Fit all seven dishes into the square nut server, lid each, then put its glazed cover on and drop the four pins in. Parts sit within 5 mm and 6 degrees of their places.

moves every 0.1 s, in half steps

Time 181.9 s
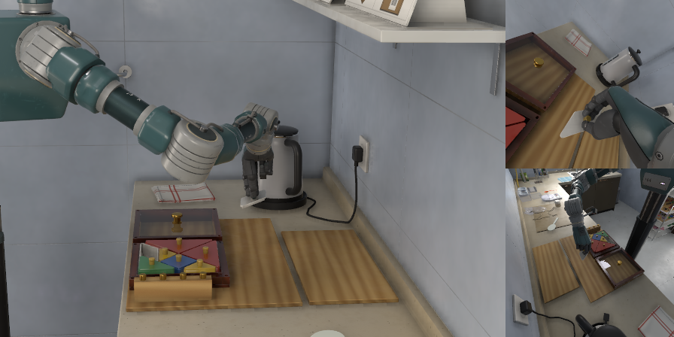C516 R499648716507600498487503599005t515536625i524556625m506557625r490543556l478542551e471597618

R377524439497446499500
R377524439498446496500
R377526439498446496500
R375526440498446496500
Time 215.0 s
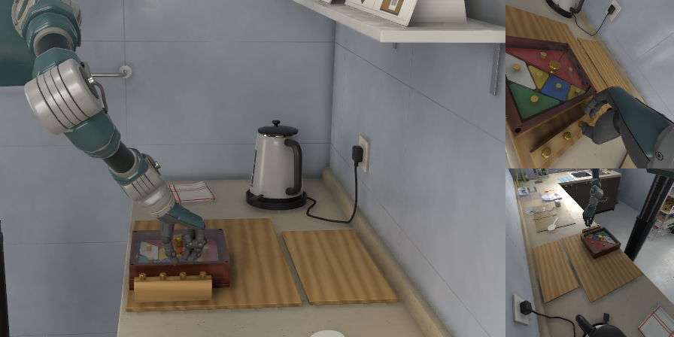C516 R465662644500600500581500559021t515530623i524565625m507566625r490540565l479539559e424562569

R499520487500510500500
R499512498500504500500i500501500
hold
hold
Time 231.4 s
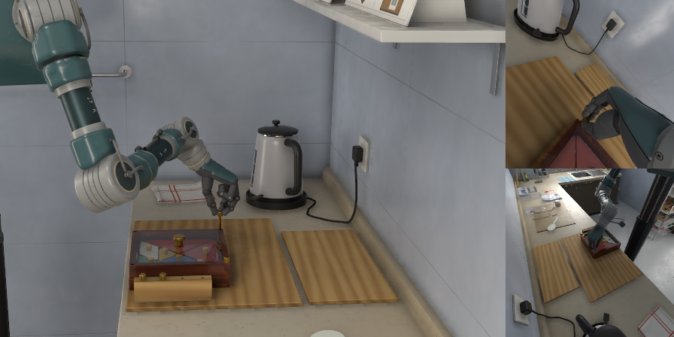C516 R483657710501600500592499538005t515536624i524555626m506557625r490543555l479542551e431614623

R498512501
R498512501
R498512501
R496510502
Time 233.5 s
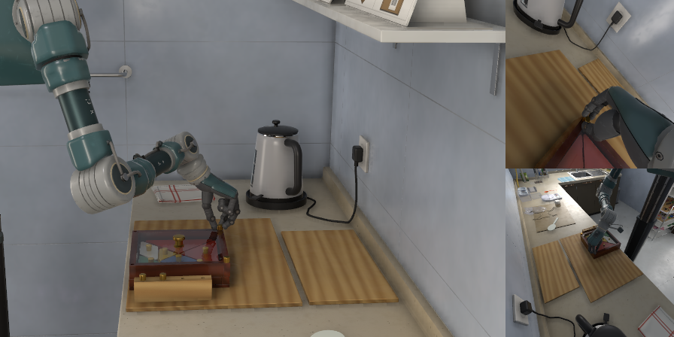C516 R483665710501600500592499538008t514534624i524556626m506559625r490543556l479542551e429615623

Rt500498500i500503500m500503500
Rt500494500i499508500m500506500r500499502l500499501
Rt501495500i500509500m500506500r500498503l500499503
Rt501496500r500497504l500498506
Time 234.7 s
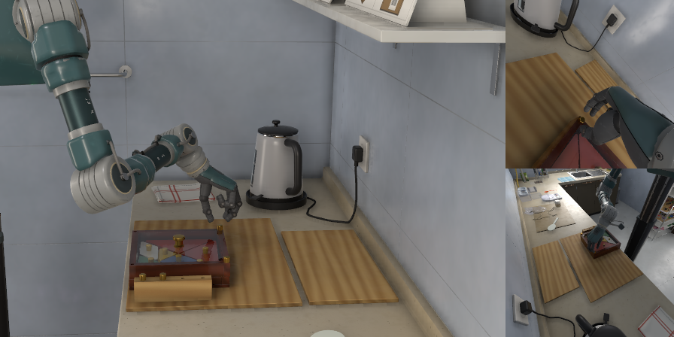C516 R482659708501600500594499535026t515527624i524567626m506567625r490540566l479539560e428615621

R462478414498538501500
R453482398500546500500
R449486389500550500500
R450490386498550501500
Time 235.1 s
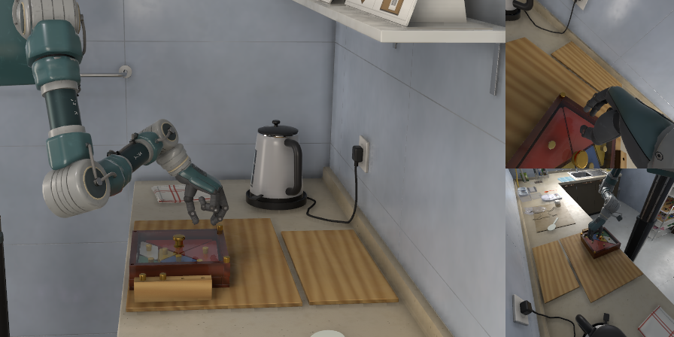C516 R474655688501600501600499505026t515527624i524567626m506567625r490540566l479539560e416613610

R452500386498552501500e433476439
R452510386498552501500e434470441
R450518386498552501500e431466444
R449522389498550501500
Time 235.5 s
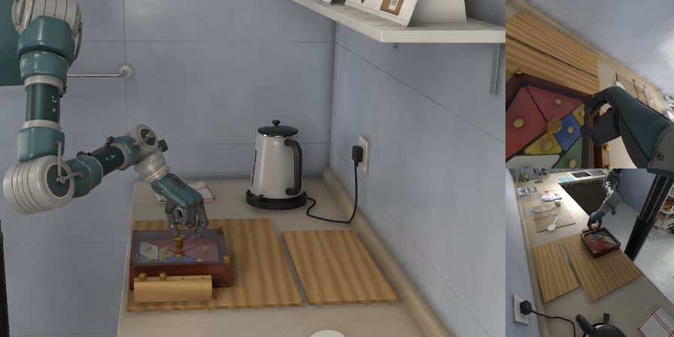C516 R464656665500600500595500470026t515527624i524567626m506567625r490540566l479539560e403608598

R452524396498548501500
R459524407498542501500
R471520430498532501500
R480518452498522501500
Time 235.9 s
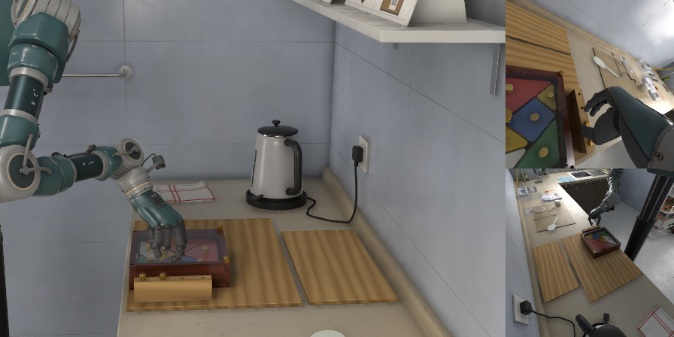C516 R456661646500600500583500444026t515527624i524567626m506567625r490540566l479539560e391601591

R488516477500512500500
R494514490500506500500
R497508497
hold
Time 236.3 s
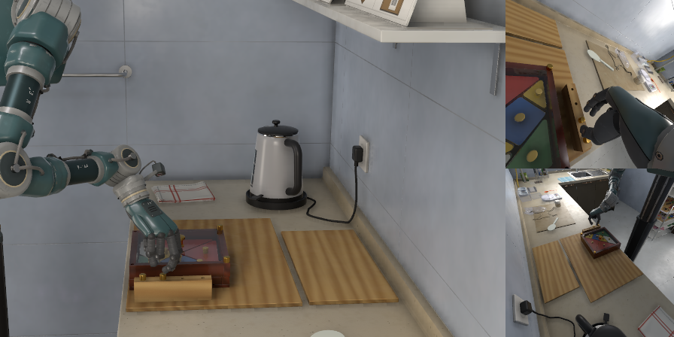C516 R455663642500600501579501439026t515527624i524567626m506567625r490540566l479539560e388600590

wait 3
R501500502
hold
R502500504
R503500503
hold
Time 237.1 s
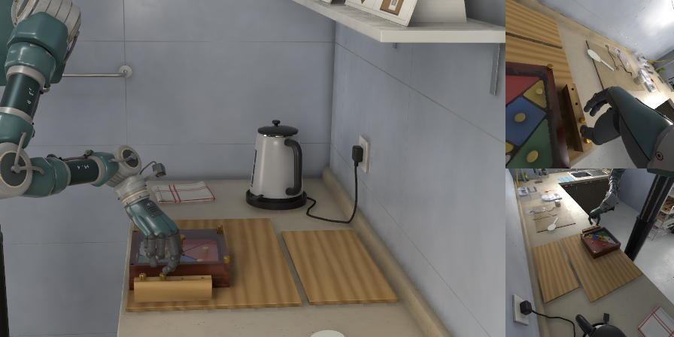C516 R455664642500600500579501439026t515527624i524567626m506567625r490540566l479539560e388600591

hold
hold
R500510500e506498498
R503518501497500499500e506502500
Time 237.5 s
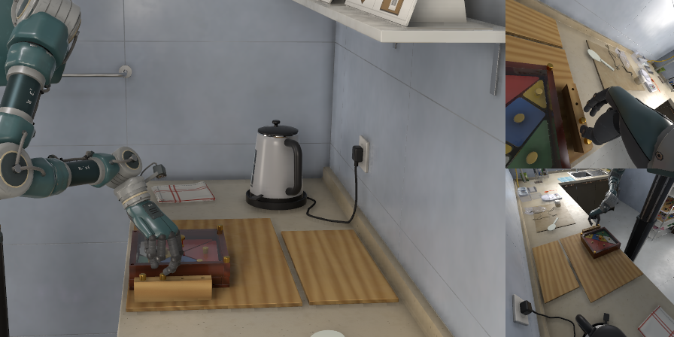C516 R455665642500600500579500439026t515527624i524567626m506567625r490540566l479539560e389600590

R503522501
R501518502
R499510503
R499504503
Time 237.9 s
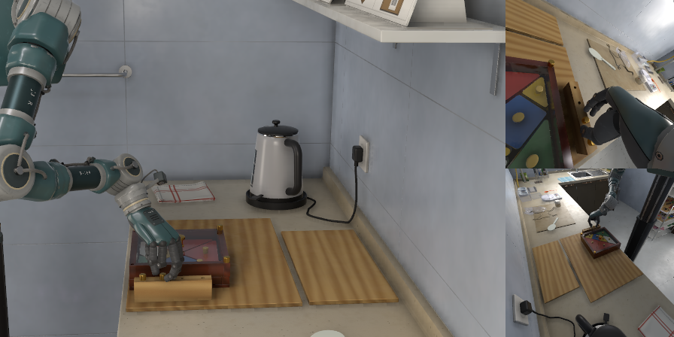C516 R456668642500600499579500439026t515527624i524567626m506567625r490540566l479539560e389601591

hold
Rt500503500i500496500m500497500
Rt500506500i500493500m500495500
Rm500495500
Rt500505500i500493500m500495500
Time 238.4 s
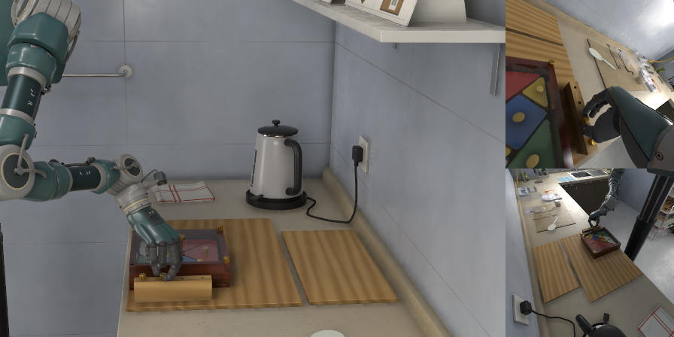C516 R456668642500600499579500439016t515531624i524561626m506563625r490540566l479539560e389601591

Rt500505500i500493500m500495500
Rt500505500i500493500m500495500
Rt500505500i500493499m500495500
Rt500502500i499497499m500499500
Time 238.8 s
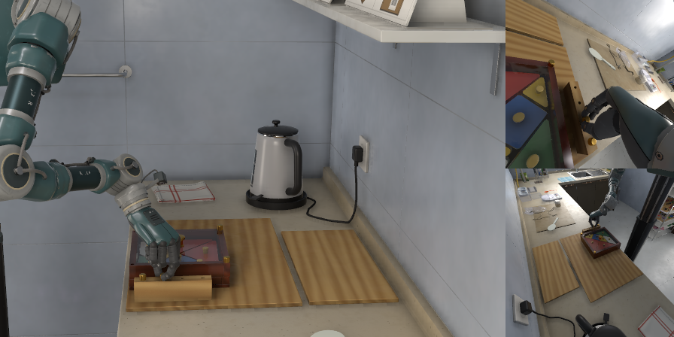C516 R456668642500600499579500439006t515535625i525555626m506558626r490540566l479539560e389601591

Rt501506497i498496498m500498498l500500499
Rt501511496i498495498m500496497r500500497l500500497
R498498501t502513495i498494497m500495497l501500497
R500484500i499494498r500500497
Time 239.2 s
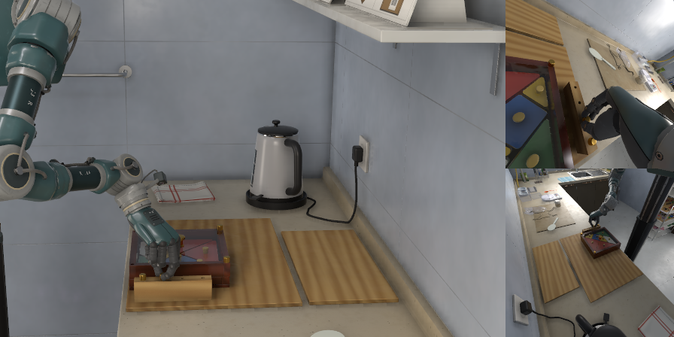C516 R456668642500600499579500439005t515536624i524554626m506557625r490540564l478539558e389601591

R500470500m500495498r500500497l501501498
R501454502t501511497l501500498
R499446503r500500497l500500498
R499446503r500500497l500500498e508486484
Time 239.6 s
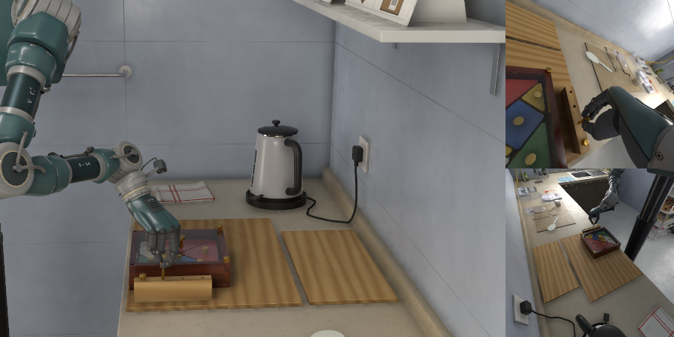C516 R456660642500600500579499439005t515536624i525554626m506558625r491540560l479539555e389600590

R499454503e511488485
R501472502r500501498l500501498
hold
hold
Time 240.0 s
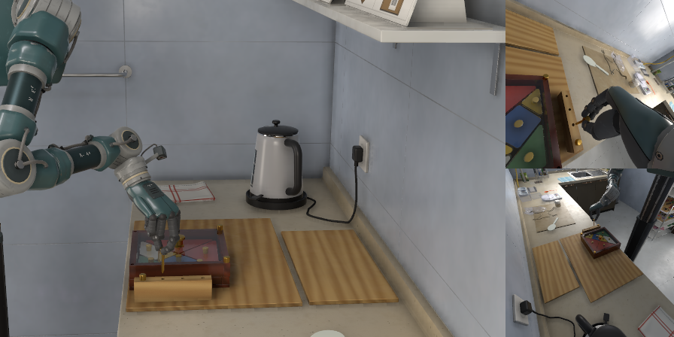C516 R456654642500600499579500439005t515536624i525554626m506558625r490541557l478541552e390598588

Rr499501499l500501499
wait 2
R487488510m499494497r500501499
R472478521499500498500
R453476537497500497500
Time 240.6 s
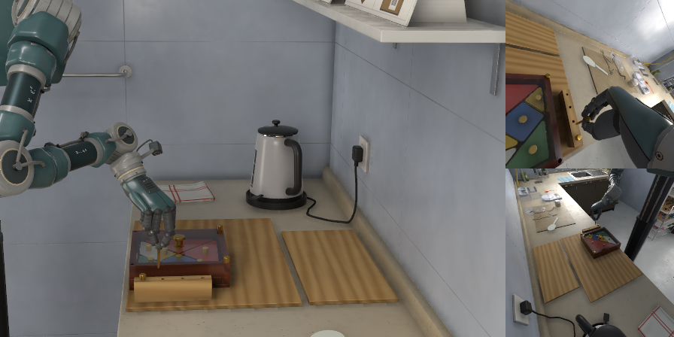C516 R453652644501600499579499439004t515536624i525554626m506557625r490542556l478541551e389599589

R439482547494500496500
R437492550494500496500
R441502544495500498500e473518529
R457508533
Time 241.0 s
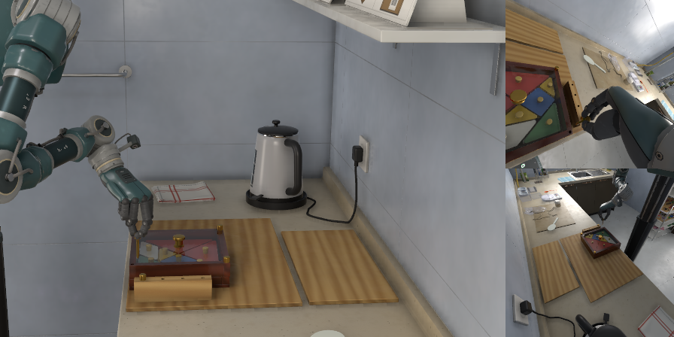C516 R440650653503600495579495439004t515537624i524554626m505557625r490542556l478541551e382603596

R474512520497500499500
R489514509
R495512504
hold
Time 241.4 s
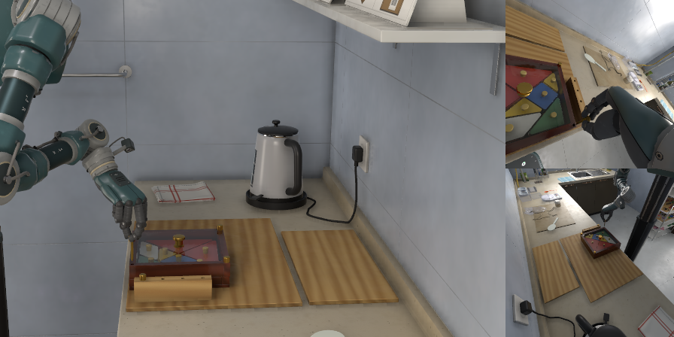C516 R438652655504600494579494439004t515537624i524554626m505557625r490542556l478541551e381604598

R499502503
hold
hold
R501500502
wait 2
R501502502501500502500
R501506502505500507500
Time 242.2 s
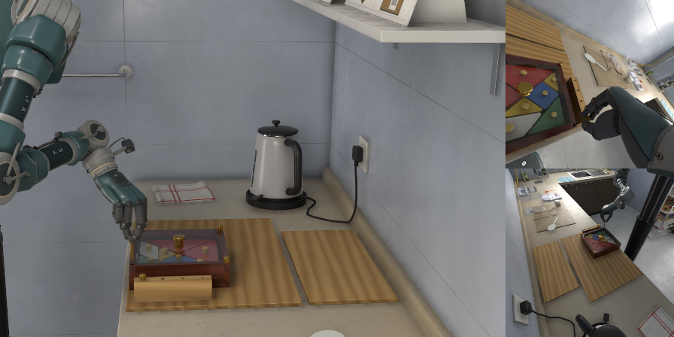C516 R438652655503600495579494439004t515537624i524554626m505557625r490542556l478541551e381604598

R503508501505500507500
R503510501503500503500
R501512502
R499512503
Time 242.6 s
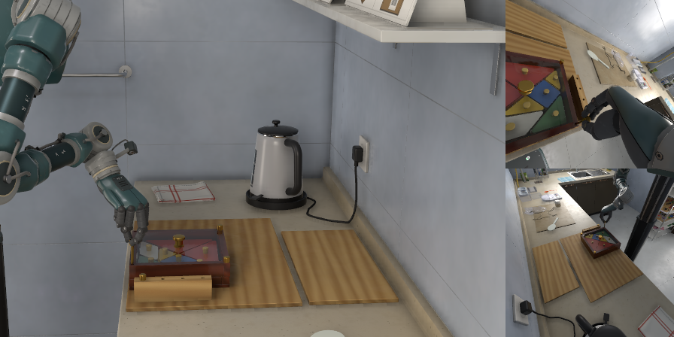C516 R438655655500600497579498439004t515537624i524554626m505557625r490542556l478541551e381604597

R499512503
R499512503
R499512503
R499512503
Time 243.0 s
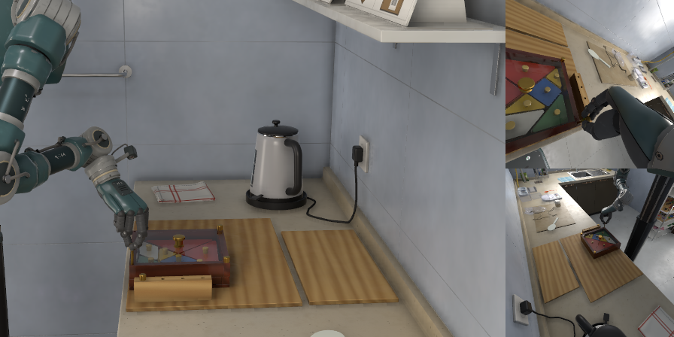C516 R438657655500600497579498439004t515537624i524554626m505557625r490542556l478541551e381604597

R501512502
R501512502
R501512502
R499512503
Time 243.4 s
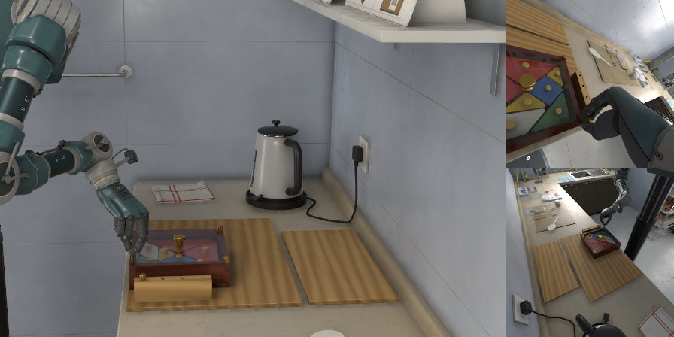C516 R438660655500600497579498439004t515537624i524554626m505557625r490542556l478541551e380604598

R499510503
R499512503
R500512500t500511497i498494498r500501499
R501512502
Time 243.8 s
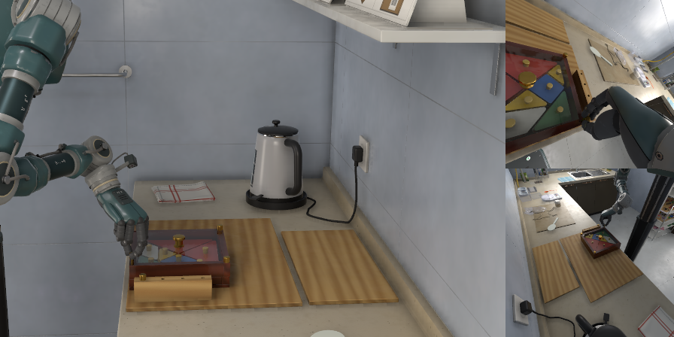C516 R438662655500600497579498439004t515536624i524554626m505557625r490543556l478541551e380604598

R501512502e507500497
R499512503
R498512501
R499508503
